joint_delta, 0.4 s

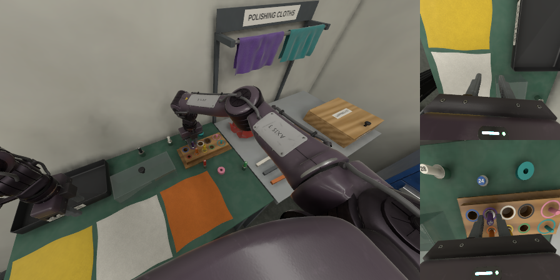R joints 88 5 -123 41 -66 23 125, 633 -135 69, 0 0 -100, 10 -99 0, 28. L joints 120 63 -130 112 -73 8 46, 434 319 171, 0 0 -100, 100 1 0, 39. Torso joints 789. Base. Camera 129 -28 677, 61 -25 -75, -38 -92 0

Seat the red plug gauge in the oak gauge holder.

R525517515533480493503500 B500500500
